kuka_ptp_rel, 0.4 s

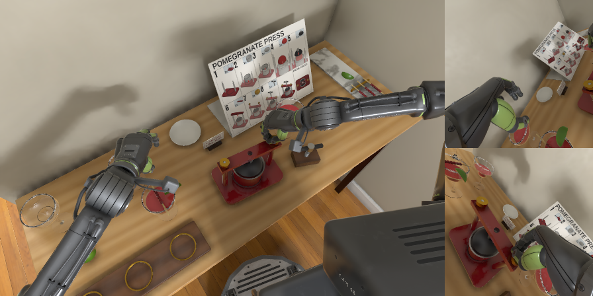R joints 111 43 -114 117 70 -46 50, 473 -88 188, 2 1 -100, 82 57 2, 0, tips 27 50 118, 22 55 125, 6 59 125, -10 43 56, -22 41 51. L joints 111 79 -94 126 73 -53 36, 471 262 307, 30 -10 -95, -89 32 -31, 44, tips 15 -18 124, 24 -77 125, 7 -76 125, -10 -41 66, -21 -40 59. Torso joints 459. Base. Camera 96 190 915, 48 -15 -87, -33 -94 -2

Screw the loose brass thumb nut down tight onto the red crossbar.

R: PTP_REL {A1 -0.02, A2 -0.04, A3 0.00, A4 -0.08, A5 0.04, A6 0.02, A7 -0.05}
R: GRIP(28.0)
R: SET_thumb({thumb_x -3.5, thumb_y -42.4, thumb_z 12.7})
R: SET_index({index_x 3.7, index_y 31.0, index_z 8.3})
R: SET_middle({middle_x 1.0, middle_y 28.6, middle_z 7.9})
R: SET_ring({ring_x 0.0, ring_y -2.4, ring_z 7.5})
R: SET_little({little_x -0.3, little_y -0.8, little_z 5.3})
L: PTP_REL {A1 -0.02, A2 -0.04, A3 -0.02, A4 -0.07, A5 0.01, A6 0.03, A7 -0.03}
